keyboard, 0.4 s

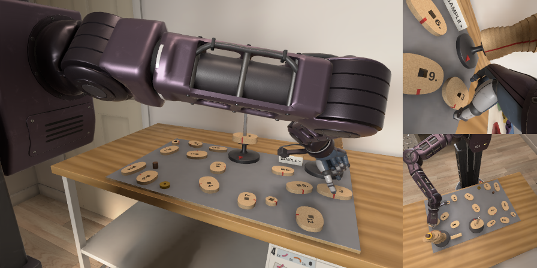R 348 322 574, 37 89 -27, 58 0 81, 48, tips 13 -2 105, 12 80 106, 5 37 62, -9 34 53, -18 33 47. Base. Camera 360, 0 31 95, 100 1 0

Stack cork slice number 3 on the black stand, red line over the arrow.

> d12 r22 s4 i10 q2 j14 x7 thumb 0 6 0 index 0 -5 0 middle 0 0 -1 ring 0 0 3 little 1 0 3
